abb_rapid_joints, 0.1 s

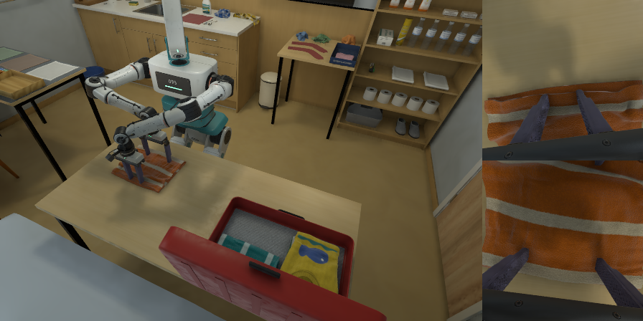R joints 93 13 -103 106 88 -78 94, 367 3 18, 2 0 -100, -1 -100 0, 126. L joints 98 1 -115 62 108 -71 -123, 542 1 18, 3 0 -100, 0 -100 0, 52. Torso joints 264. Base. Camera 1143 788 968, -68 -27 -69, -40 92 3
T_ROB_R: MoveAbsJ [93.0,13.0,-102.6,106.1,88.3,-77.6,93.5], vmax, fine, tool0;
T_ROB_R: g_MoveTo 126.0;
T_ROB_L: MoveAbsJ [97.8,1.2,-115.2,62.3,107.7,-71.1,-123.2], vmax, fine, tool0;
T_ROB_L: g_MoveTo 52.3;
Set_torso [264.3];
Set_base [0.0,0.0,0.0];

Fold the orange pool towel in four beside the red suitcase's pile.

T_ROB_R: MoveAbsJ [92.8,13.0,-102.7,107.4,88.1,-77.5,94.8], vmax, fine, tool0;
T_ROB_L: MoveAbsJ [97.5,1.1,-115.4,62.1,107.6,-70.9,-123.2], vmax, fine, tool0;
